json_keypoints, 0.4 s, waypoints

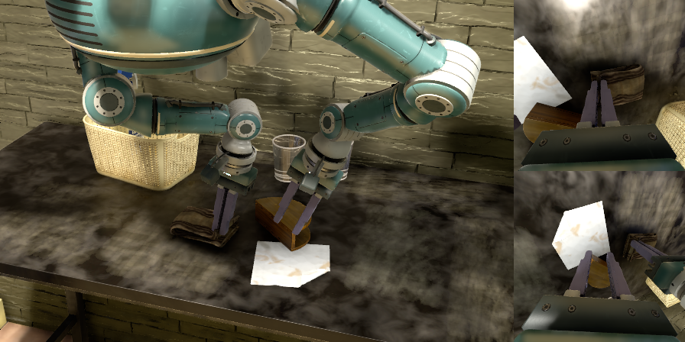R 204 -81 83, -6 38 -92, -28 88 39, 28. L 163 49 37, -6 19 -98, -29 93 20, 5. Camera -572 -690 682, 67 59 -45, 67 -74 1
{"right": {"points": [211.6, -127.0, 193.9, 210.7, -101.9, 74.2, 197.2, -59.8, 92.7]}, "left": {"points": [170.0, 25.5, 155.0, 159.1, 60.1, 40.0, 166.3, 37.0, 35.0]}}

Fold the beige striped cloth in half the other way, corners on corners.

{"right": {"points": [206.7, -62.2, 192.3, 207.1, -42.3, 71.6, 193.4, 0.6, 88.1]}, "left": {"points": [149.5, 86.3, 196.1, 147.5, 92.8, 75.6, 154.9, 69.0, 76.8]}}
